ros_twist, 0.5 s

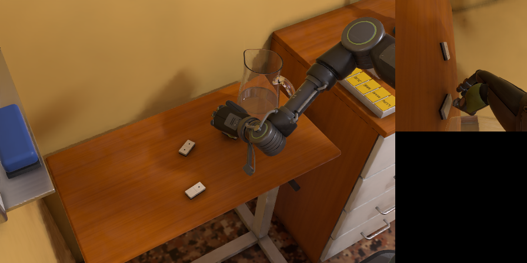R 319 -563 799, -38 -53 -76, 56 -78 26, 16, tips 16 33 113, 25 65 113, 7 67 114, -11 67 112, -27 68 99. Camera 755 93 1665, -31 -58 -75, -88 48 -1

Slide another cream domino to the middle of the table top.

twist: {linear: {x: 0.007, y: 0.000, z: -0.019}, angular: {x: 0.02, y: -0.02, z: 0.03}}
gripper: {position: 0.017}
thumb: {thumb_x: 0.000, thumb_y: 0.000, thumb_z: 0.000}
index: {index_x: 0.000, index_y: 0.000, index_z: 0.000}
middle: {middle_x: 0.000, middle_y: 0.000, middle_z: 0.000}
ring: {ring_x: 0.000, ring_y: 0.000, ring_z: 0.000}
little: {little_x: 0.000, little_y: 0.000, little_z: 0.000}
